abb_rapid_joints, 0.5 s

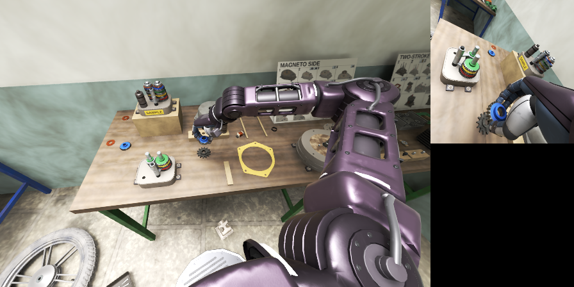R joints 103 67 -107 124 70 -51 36, 464 -180 165, 0 0 -100, 88 48 0, 28, tips 12 19 104, 20 59 105, 5 59 105, -8 35 47, -18 35 43. Torso joints 662. Base. Head -28 49. Camera 121 -39 561, 58 -31 -75, -48 -88 0
MoveAbsJ [102.6,66.8,-107.2,123.6,70.3,-50.7,35.7], vmax, fine, tool0;
g_MoveTo 27.9;
Set_thumb [11.7,18.7,104.2];
Set_index [19.8,59.2,105.2];
Set_middle [4.5,59.0,104.9];
Set_ring [-8.2,35.2,47.4];
Set_little [-18.2,34.8,43.1];
Set_torso [662.3];
Set_base [0.0,0.0,0.0];
Set_head [-28.5,48.7];

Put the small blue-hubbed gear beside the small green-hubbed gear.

MoveAbsJ [102.7,67.2,-107.2,123.6,70.4,-50.5,35.4], vmax, fine, tool0;
g_MoveTo 12.9;
Set_thumb [13.8,43.6,96.2];
Set_index [17.9,44.7,101.2];
Set_middle [5.2,46.2,99.8];
Set_ring [-8.2,35.3,47.2];
Set_little [-18.0,34.8,43.0];
Set_base [42.6,103.1,3.1];
